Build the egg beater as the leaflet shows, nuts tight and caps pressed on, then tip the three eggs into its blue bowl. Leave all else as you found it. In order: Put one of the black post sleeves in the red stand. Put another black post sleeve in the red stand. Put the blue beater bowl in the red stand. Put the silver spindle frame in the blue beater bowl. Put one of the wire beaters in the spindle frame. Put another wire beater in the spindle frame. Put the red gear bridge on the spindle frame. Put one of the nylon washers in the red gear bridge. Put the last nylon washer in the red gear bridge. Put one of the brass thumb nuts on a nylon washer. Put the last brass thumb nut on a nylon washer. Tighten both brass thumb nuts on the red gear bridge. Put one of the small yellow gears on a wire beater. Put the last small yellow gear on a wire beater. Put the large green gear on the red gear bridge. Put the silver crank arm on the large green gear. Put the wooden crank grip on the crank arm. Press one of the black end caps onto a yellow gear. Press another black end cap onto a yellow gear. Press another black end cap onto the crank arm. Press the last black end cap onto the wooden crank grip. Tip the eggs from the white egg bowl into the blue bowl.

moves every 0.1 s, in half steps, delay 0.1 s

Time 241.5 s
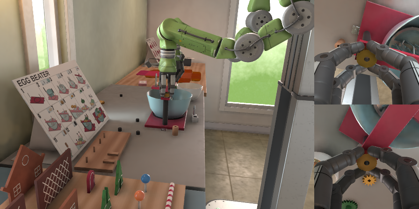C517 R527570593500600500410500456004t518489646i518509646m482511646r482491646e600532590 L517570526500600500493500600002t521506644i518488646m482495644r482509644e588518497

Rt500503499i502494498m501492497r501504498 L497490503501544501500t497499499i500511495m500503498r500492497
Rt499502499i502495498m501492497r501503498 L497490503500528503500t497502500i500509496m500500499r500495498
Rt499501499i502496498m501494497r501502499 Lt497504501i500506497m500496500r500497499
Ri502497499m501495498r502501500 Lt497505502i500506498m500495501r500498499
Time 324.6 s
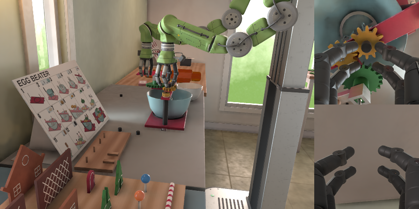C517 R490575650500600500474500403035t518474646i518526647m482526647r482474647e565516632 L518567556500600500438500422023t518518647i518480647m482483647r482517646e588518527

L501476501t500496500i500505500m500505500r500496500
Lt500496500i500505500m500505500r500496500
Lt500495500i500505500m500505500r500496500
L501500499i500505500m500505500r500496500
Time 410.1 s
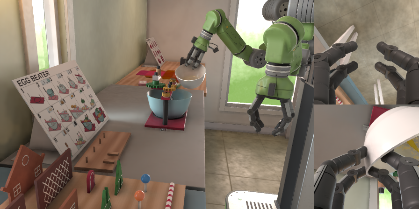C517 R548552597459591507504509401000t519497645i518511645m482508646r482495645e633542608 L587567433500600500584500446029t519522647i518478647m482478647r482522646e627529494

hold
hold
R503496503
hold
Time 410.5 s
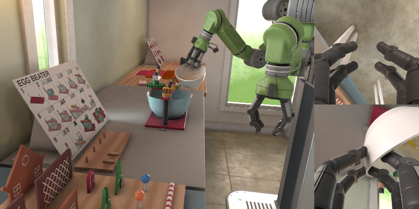C517 R548552597459591507504509401000t519497645i518511645m482508646r482495645e633542608 L587567433500600500584500446029t519522647i518478647m482478647r482522646e627529494

hold
R503486505497498500500
R503480511497496500500
R505492531493488499500
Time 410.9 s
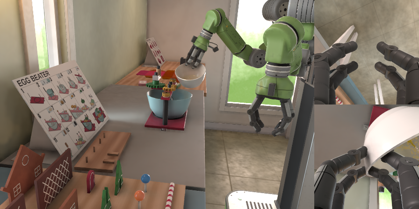C517 R548550597459591506505509401000t519497645i518511645m482508646r482495645e633541608 L587567433500600500584500446029t519522647i518478647m482478647r482522646e627529494

R504514552487478496500
R502526566481468497500
R502530569480462498500i501464475m501461471r501534476
R499528567482458500500
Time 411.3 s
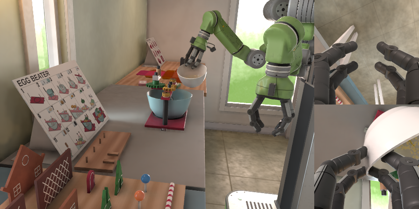C517 R548554607461592490523499403000t519497645i518511645m482508646r482495645e634543612 L587567433500600500584500446029t519522647i518478647m482478647r482522646e627529494

R495528563482458500500
R491530559484456499500
R487532553484456499500
R484534550485456502500
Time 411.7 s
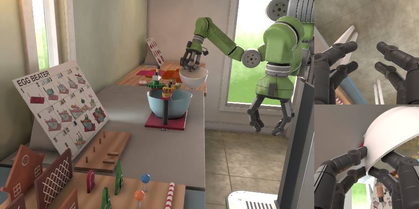C517 R547561619468589468552488415000t519497645i518511645m482508646r482495645e631543619 L587567433500600500584500446029t519522647i518478647m482478647r482522646e627529494

R483536549486458504500
R482538551488456505500
R482540551488456505500t499522486i501464475m501460471r501533477
R480542552489458506500
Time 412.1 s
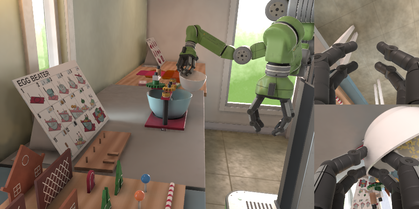C517 R543569629480585451576482438000t519497645i518511645m482508646r482495645e623540627 L587567433500600500584500446029t519522647i518478647m482478647r482522646e627529494

R480542549492462506500
R482536541495470506500
R489526530497480506500
R495514517499490504500
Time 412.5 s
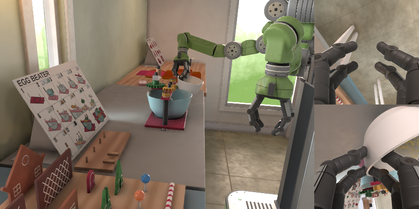C517 R539578638490581442590482460000t519497645i518511645m482508646r482495645e613535636 L587567433500600500584500446029t519522647i518478647m482478647r482522646e627529494

hold
hold
hold
hold
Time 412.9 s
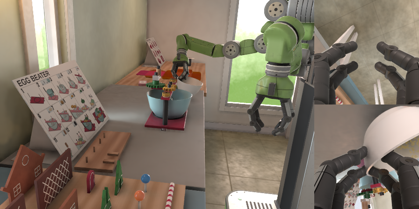C517 R538579639490580441591484462000t519497645i518511645m482508646r482495645e611535638 L587567433500600500584500446029t519522647i518478647m482478647r482522646e627529494

hold
R500498500500500497500i501464475m501460470r501533477
R501498499
hold
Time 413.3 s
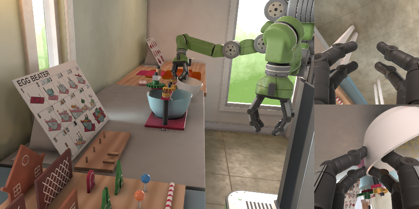C517 R538579639491581442591483462000t519497645i518511645m482508646r482495645e611535638 L587567433500600500584500446029t519522647i518478647m482478647r482522646e627529494

hold
hold
hold
hold
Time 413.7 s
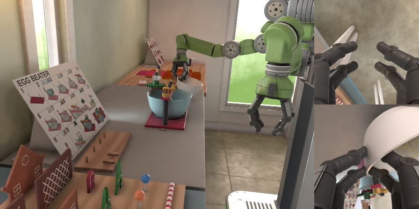C517 R538579639491581442591483462000t519497645i518511645m482508646r482495645e611535638 L587567433500600500584500446029t519522647i518478647m482478647r482522646e627529494

R501512501
R501526501499500499500
R503530500
R503524500
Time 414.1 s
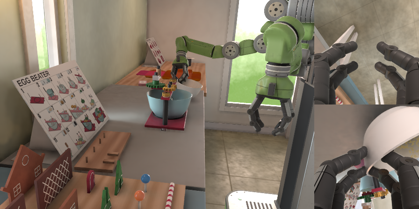C517 R538583639491581442591483462000t519497645i518511645m482508646r482495645e611535638 L587567433500600500584500446029t519522647i518478647m482478647r482522646e627529494

R503520500
R503516500
R503516500
R503512500
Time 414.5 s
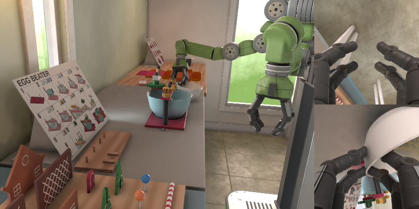C517 R538587639491580441591483462000t519497645i518511645m482508645r482495645e611537638 L587567433500600500584500446029t519522647i518478647m482478647r482522646e627529494

R503510500
R503508500
hold
hold
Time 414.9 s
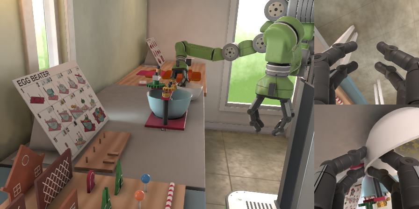C517 R538589639491580441591482462000t519497645i518511645m482507645r482494646e611538638 L587567433500600500584500446029t519522647i518478647m482478647r482522646e627529494

hold
hold
hold
hold
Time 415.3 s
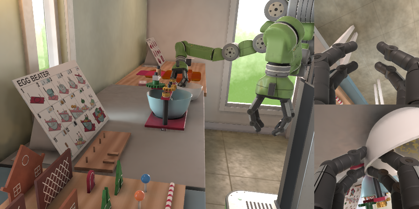C517 R538589639491580441591482462000t519497645i518511645m482507645r482494646e611538638 L587567433500600500584500446029t519522647i518478647m482478647r482522646e627529494

hold
hold
R503502500t499513493i501478488m501476486r501521489
Rt500501499i500498499m500497499r500502499
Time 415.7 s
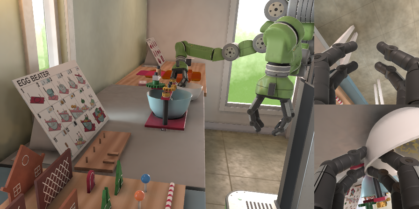C517 R538590639491580441591482462000t519497645i518511645m482507645r482494646e611538638 L587567433500600500584500446029t519522647i518478647m482478647r482522646e627529494

Rt500499500i500501500m500501500r500499500
R503502503501500501500t500499500i500501500m500501500
Rt500498500i500501500m500501500r500499500
R501498501t500498500i500501500m500502500r500498500
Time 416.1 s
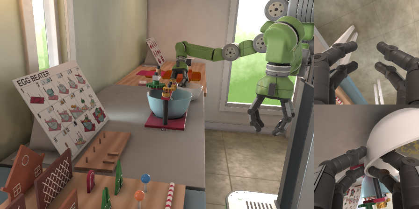C517 R538590639491581442591483462003t519495645i518514645m482510646r482492646e611538638 L587567433500600500584500446029t519522647i518478647m482478647r482522646e627529494

R502486510t500490501i500508500m500509500r500490500
R504474520t500485501i500515500m500515500r500486500
R504464525t500487501i500515500m500512500
R507462522500504497500i500507501m500506501
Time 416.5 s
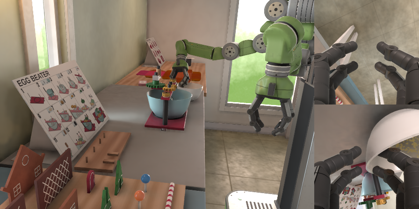C517 R538587642491581442591483462026t519482646i518524646m482520646r482482646e611537639 L587567433500600500584500446029t519522647i518478647m482478647r482522646e627529494

R508462518508516488500t500497500i500499501
R510466509514530478500i500496500
R509462502520546469500i500495500m500499500
R511458499525560463500
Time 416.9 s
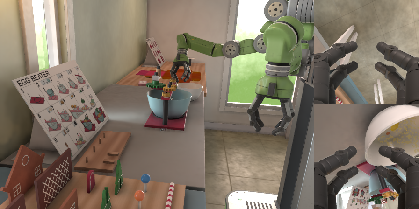C517 R540580645491585449582477447032t519478646i518526646m482524647r482477646e611534639 L587567433500600500584500446029t519522647i518478647m482478647r482522646e627529494

R511458497528568463500
R512460492529572464500
R513462488529572470500e508472464 Le500502500
R513464485531572474500
